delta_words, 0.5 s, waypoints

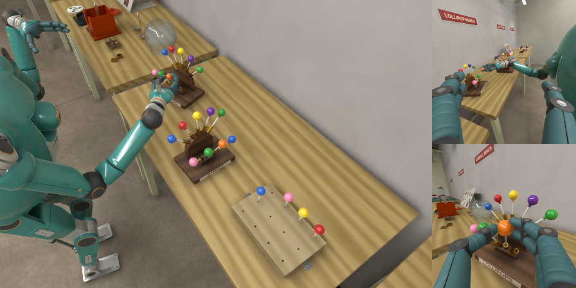R -192 696 954, 14 -2 99, 99 -4 -14, 17, tips 0 -18 144, 12 17 146, -12 17 146. L -644 575 1040, 84 7 -54, -54 18 -82, 126, tips 0 75 145, 12 -74 147, -12 -74 147. Base. Camera 1690, 0 76 66, 100 0 0

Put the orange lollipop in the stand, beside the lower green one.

R right 3 down 25 away 15 close 15t500523489i500481492m500481492 B500500500
